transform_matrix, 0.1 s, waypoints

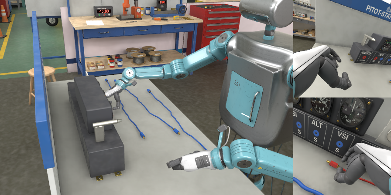R 628 -380 20, 15 40 -91, 99 2 17, 10, tips 17 28 106, 18 62 107, 6 43 74. L 540 195 116, 15 -81 -57, -98 -18 0, 24, tips 16 -19 106, 17 -74 107, 6 -44 74. Base. Camera 908 838 710, -33 -84 -44, -93 36 2
right matrix: -0.079 0.986 0.146 0.628 0.918 0.015 0.396 -0.380 0.388 0.165 -0.907 0.020; gripper: 0.010; thumb: 0.017 0.028 0.106; index: 0.018 0.062 0.107; middle: 0.006 0.043 0.074
left matrix: 0.100 -0.984 0.148 0.540 -0.565 -0.179 -0.805 0.195 0.819 -0.003 -0.574 0.116; gripper: 0.024; thumb: 0.016 -0.019 0.106; index: 0.017 -0.074 0.107; middle: 0.006 -0.044 0.074
base: 0.000 0.000 0.000

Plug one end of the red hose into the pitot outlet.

right matrix: -0.079 0.986 0.147 0.632 0.918 0.014 0.396 -0.379 0.388 0.166 -0.907 0.015; gripper: 0.007; thumb: 0.017 0.031 0.106; index: 0.018 0.062 0.108; middle: 0.006 0.043 0.075
left matrix: 0.102 -0.983 0.153 0.540 -0.563 -0.184 -0.806 0.195 0.820 -0.004 -0.572 0.116; gripper: 0.025; index: 0.016 -0.073 0.108; middle: 0.006 -0.044 0.075
base: 0.000 -0.001 0.000
